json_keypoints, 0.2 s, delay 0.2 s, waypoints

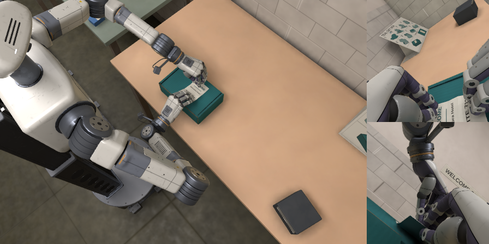R 447 -165 902, 89 5 -45, 44 14 88, 0, tips 14 43 124, 19 54 125, 4 53 124, -12 48 120, -28 52 110. L 524 -166 920, 11 -29 -95, -34 89 -31, 0, tips 14 -40 124, 21 -50 126, 4 -50 125, -13 -51 122, -27 -53 109. Camera 140 -618 1933, 20 33 -92, 75 -66 -7
{"right": {"points": [340.7, -170.5, 956.7, 443.0, -165.9, 893.3, 451.8, -163.1, 911.0], "thumb": [13.7, 43.2, 123.9], "index": [19.0, 53.8, 124.6], "middle": [3.7, 52.7, 124.3], "ring": [-11.9, 48.4, 120.1], "little": [-27.7, 51.7, 109.5]}, "left": {"points": [510.5, -131.3, 1033.8, 520.7, -157.5, 916.7, 527.5, -175.3, 923.0], "thumb": [14.3, -40.3, 124.5], "index": [21.3, -50.3, 125.6], "middle": [4.1, -50.1, 125.1], "ring": [-12.7, -51.1, 121.9], "little": [-27.5, -53.1, 109.3]}}

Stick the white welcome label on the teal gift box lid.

{"right": {"points": [340.8, -170.6, 956.7, 443.0, -166.0, 893.3, 451.9, -163.2, 911.0], "thumb": [13.1, 58.3, 117.9], "index": [19.5, 41.9, 119.8], "middle": [4.8, 44.9, 120.1], "ring": [-12.0, 49.5, 121.0], "little": [-27.8, 52.4, 109.5]}, "left": {"points": [511.9, -128.8, 1014.8, 522.1, -154.5, 897.6, 529.2, -172.2, 903.9], "thumb": [15.1, -43.6, 123.5], "index": [21.0, -47.8, 125.1], "middle": [4.1, -49.6, 124.9], "little": [-27.6, -53.1, 109.3]}}
